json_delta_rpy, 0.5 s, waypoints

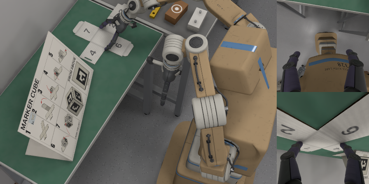R 653 -208 878, 54 36 -76, -54 84 1, 108, tips 0 -66 147, 0 58 150. L 277 61 1125, 0 0 -100, 0 -100 0, 126, tips 0 75 146, 0 -74 147. Base. Camera 148 745 2398, 16 -43 -89, -94 -34 0

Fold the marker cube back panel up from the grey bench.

{"right": {"position": {"x": -79.9, "y": 23.6, "z": -4.4}, "rotation": {"roll": -0.1, "pitch": 0.7, "yaw": 0.1}, "grip": 0.90, "thumb": {"thumb_x": 0.0, "thumb_y": 1.2, "thumb_z": -0.5}, "index": {"index_x": 0.0, "index_y": 5.5, "index_z": -2.2}}, "left": {"position": {"x": -0.1, "y": 0.0, "z": 0.2}}}
